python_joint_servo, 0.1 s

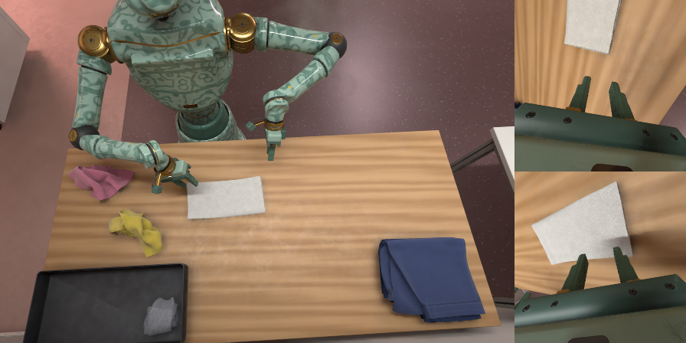R joints 72 22 -65 100 -147 99 44, 516 -5 106, 19 37 -91, -6 -92 -38, 42. L joints 84 82 -85 137 80 -75 -10, 436 303 123, 47 -11 -88, -88 2 -47, 32. Torso joints 278. Base. Camera 882 211 1108, -36 3 -93, 10 99 0
right.servo_j([1.253, 0.381, -1.141, 1.747, -2.570, 1.725, 0.770])
right.gripper.move(0.042)
left.servo_j([1.467, 1.425, -1.488, 2.390, 1.400, -1.313, -0.175])
left.gripper.move(0.032)
torso.move(0.278)
base.move(0.000, 0.000, 0.000)

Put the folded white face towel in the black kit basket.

right.servo_j([1.386, 0.267, -1.304, 1.637, -2.574, 1.729, 0.823])
right.gripper.move(0.044)
left.servo_j([1.526, 1.425, -1.460, 2.311, 1.627, -1.397, -0.303])
left.gripper.move(0.033)
torso.move(0.279)
